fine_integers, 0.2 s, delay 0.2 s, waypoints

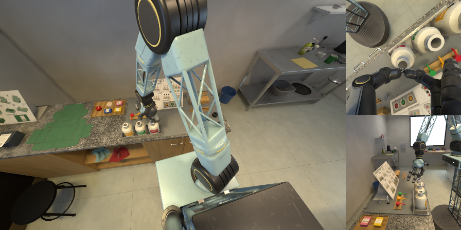R 527 216 190, 0 -1 -100, 74 68 0, 5, tips 0 -17 158, 30 110 169, 0 12 160, -30 109 168. Base. Camera 10 185 940, 56 -15 -81, -26 -97 0
52713,21596,18978,12654,28738,-83,536,0,-1672,15827,3034,10986,16892,0,1194,16010,-3034,10882,16837,0,0,0

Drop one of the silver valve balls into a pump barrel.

52442,21673,17223,12639,28729,-120,0,0,-1474,15726,3034,11518,16451,0,884,15820,-3034,10765,16934,35,3,-14
